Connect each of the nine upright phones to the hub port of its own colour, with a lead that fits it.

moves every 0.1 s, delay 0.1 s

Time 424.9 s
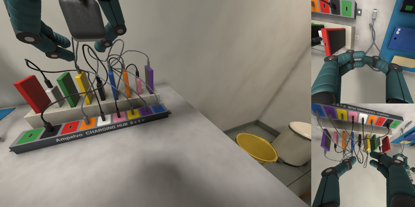C533 R470505297456564563418500443031t500475646i512524647m488523647e565460287 L383522312516599507412517455000t500506630i512496631m488497631e364461234 E500533

L516456451499479481500
L518457451498479480500
L519458451496479480500
L520459453496480480500e523458447
L519464458496482481500e519477451
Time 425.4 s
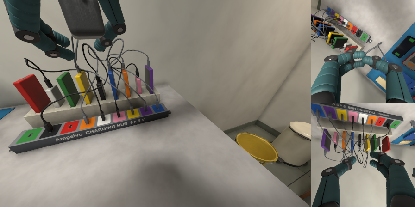C533 R470505297456564563418500443031t500475646i512524647m488523647e565460287 L392499286543589515446539425000t500506630i512496631m488497631e367433203 E500533

L516469464495486483500e513493457
L513477476496490487500e507503471
L511481488497494492500e501507482
L511486500498497496500e495510495
L511488509e492511505
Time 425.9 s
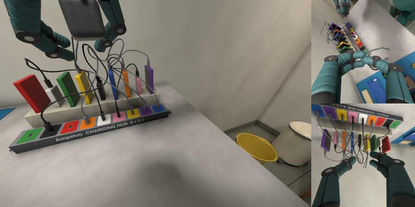C533 R470505297456564563418500443031t500475646i512524647m488523647e565460287 L401484270560577521476543413000t500506630i512496631m488497631e373428183 E500533

L512488514500500499500e490512511
L512487515e490511513
L512486514e492508514
L512487514
L512487514
